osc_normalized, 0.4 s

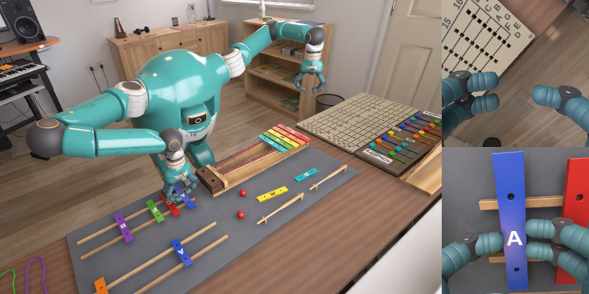R 350 -236 20, 0 0 -100, -9 -100 0, 18, tips 0 -18 129, 12 16 130, -12 16 130. L 339 469 173, 0 0 -100, -84 -53 0, 28, tips 0 23 129, 12 -22 130, -12 -22 130. Base. Camera 956 -511 662, -66 49 -57, 64 77 -7

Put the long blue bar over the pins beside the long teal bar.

[0.000, 0.000, 0.018, 0.000, 0.000, 0.000, 0.97, 0.000, 0.008, -0.001, 0.000, 0.000, 0.000, 0.000, -0.007, -0.003, 0.000, 0.000, 0.000, 0.000, 0.000, 0.000, 0.55, 0.000, 0.000, 0.000, 0.000, 0.000, 0.000, 0.000, 0.000, 0.000, 0.000, 0.000, 0.000]
